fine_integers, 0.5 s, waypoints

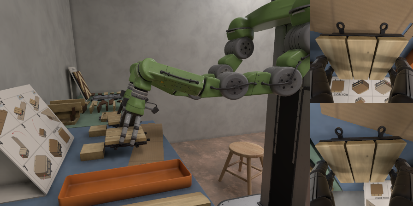R 726 -177 869, 38 3 -93, -7 100 0, 126, tips 18 -77 144, 18 78 143, -18 77 145, -18 -76 146. L 728 64 870, 37 -1 -93, 1 100 0, 126, tips 18 77 144, 18 -78 143, -18 -76 145, -18 77 145. Base. Camera 750 767 1125, -19 -96 -19, -98 20 -4
72572,-17682,86872,-904,27535,202,12610,1834,-7749,14380,1842,7829,14317,-1842,7686,14475,-1842,-7614,14550,72777,6429,87020,124,27606,-58,12610,1842,7742,14351,1842,-7809,14317,-1842,-7635,14480,-1842,7678,14483,0,0,0

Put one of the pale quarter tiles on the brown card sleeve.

69593,-17826,87190,125,27550,15,12492,1834,-6346,14853,1842,5391,15061,-1842,4467,15220,-1842,-4283,15342,69484,6420,87027,1893,27560,-387,12440,1842,6365,14801,1842,-5658,14967,-1842,-4688,15177,-1842,4478,15183,-1,-1,0
